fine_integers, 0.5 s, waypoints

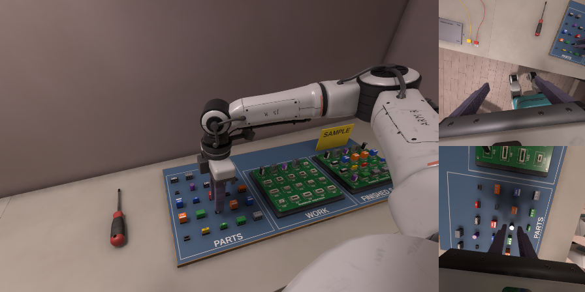R 434 -325 63, 0 0 -100, -91 41 0, 30. L 349 130 397, 0 0 -100, 0 -100 0, 128. Base. Head -42 34. Camera 135 -60 521, 61 -56 -57, -68 -74 0
43426,-32537,6253,-17012,26401,-12,2967,34930,12983,39668,31412,-11,4,12800,0,0,0,-7415,6011

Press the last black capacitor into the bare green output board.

43435,-32645,3656,-17016,26394,-6,2967,34938,12990,39652,31411,-9,1,12800,8,9,5,-7398,6008
